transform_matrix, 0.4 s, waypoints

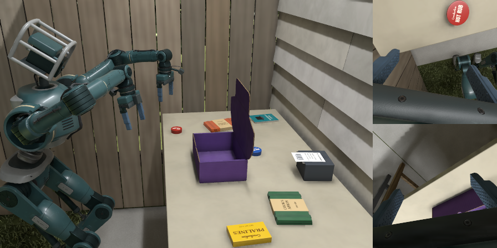R 418 -55 992, 21 -8 -97, 28 96 -2, 110. L 496 341 974, 0 0 -100, -34 -94 0, 110. Base. Camera 719 -1385 1547, -6 92 -39, 100 6 -1
right matrix: -0.937 0.279 0.210 0.418 0.267 0.960 -0.081 -0.055 -0.224 -0.020 -0.974 0.992; gripper: 0.110
left matrix: 0.940 -0.342 -0.005 0.496 -0.342 -0.940 0.001 0.341 -0.004 0.001 -1.000 0.974; gripper: 0.110
base: 0.000 0.000 0.000

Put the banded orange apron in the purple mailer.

right matrix: -0.784 0.503 0.364 0.420 0.464 0.864 -0.194 -0.058 -0.412 0.017 -0.911 0.993
left matrix: 0.792 -0.611 -0.003 0.516 -0.611 -0.792 -0.003 0.321 -0.001 0.004 -1.000 0.973
